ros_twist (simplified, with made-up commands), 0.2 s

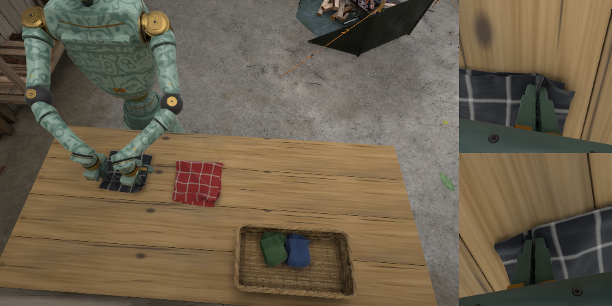R 553 -10 804, 0 0 -100, -99 11 0, 2. L 573 149 804, 0 -1 -100, 98 -21 0, 3. Base. Camera 1001 564 1900, -48 -1 -88, -5 100 1

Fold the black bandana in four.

right_twist: {linear: {x: 0.001, y: 0.001, z: -0.013}, angular: {x: 0.02, y: 0.00, z: -0.04}}
right_gripper: {position: 0.017}
left_twist: {linear: {x: 0.003, y: -0.001, z: -0.011}, angular: {x: 0.00, y: 0.00, z: 0.00}}
left_gripper: {position: 0.009}
cmd_vel: {linear: {x: 0.000, y: 0.000}, angular: {z: 0.00}}
